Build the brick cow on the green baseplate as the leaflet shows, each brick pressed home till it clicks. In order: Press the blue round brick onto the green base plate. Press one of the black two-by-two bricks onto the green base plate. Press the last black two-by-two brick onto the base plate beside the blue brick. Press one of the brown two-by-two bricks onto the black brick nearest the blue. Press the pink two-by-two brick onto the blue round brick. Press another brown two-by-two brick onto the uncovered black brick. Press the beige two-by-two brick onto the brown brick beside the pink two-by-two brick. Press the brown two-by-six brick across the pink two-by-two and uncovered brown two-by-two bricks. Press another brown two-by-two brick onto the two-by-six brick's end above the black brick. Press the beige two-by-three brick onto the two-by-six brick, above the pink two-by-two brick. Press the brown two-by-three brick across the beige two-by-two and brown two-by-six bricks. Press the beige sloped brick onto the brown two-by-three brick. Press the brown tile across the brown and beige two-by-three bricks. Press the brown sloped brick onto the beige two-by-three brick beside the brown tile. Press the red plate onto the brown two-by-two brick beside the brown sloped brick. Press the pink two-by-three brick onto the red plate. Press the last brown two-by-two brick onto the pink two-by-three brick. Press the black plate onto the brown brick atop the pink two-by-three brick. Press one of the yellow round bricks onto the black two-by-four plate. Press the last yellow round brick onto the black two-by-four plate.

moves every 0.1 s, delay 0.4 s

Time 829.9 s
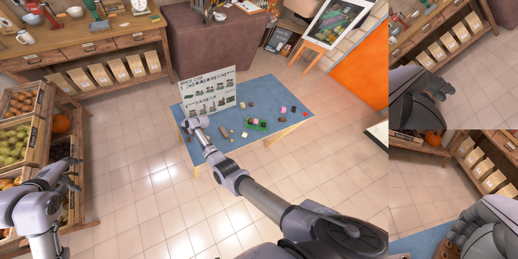C561 R488706359500600500416500554033t515522624i522570626m505571626r489540566l473538559e535635275 L388633271500600500540500408096t515512623i526395624m505394625r484394622l460398603e408635185 E477562

Rt501507499i500495499m500497499
Rt502521494i499490497m500492496r500500498l500500498
Rt503534489i499484495m500488494r500500497
R500499500t504536487i499482494m500486493l500500497
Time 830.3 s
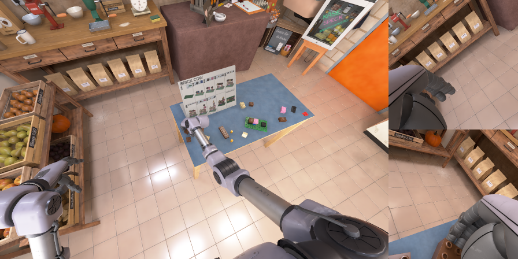C561 R488706359500600500416500554029t515522625i522566626m505566626r489540566l473538559e535635275 L388633271500600500540500408096t515512623i526395624m505394625r484394622l460398603e408635185 E477562

R503492500m500485493r500500497
R507485500i498481493m500484493r500500497l500500498
R519482502500502500500l500500498
R532483503500504500500r500500497l500500498
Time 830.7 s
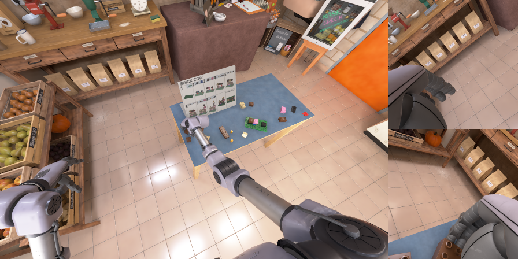C561 R488706359500600500416500554026t514525624i522565625m505566625r489540563l473538557e535635275 L388633271500600500540500408096t515512623i526395624m505394625r484394622l460398603e408635185 E477562

R545487505500507500500
R551492505500509500500r500501497l500501498
R554495505499512500500
R555496505499513500500
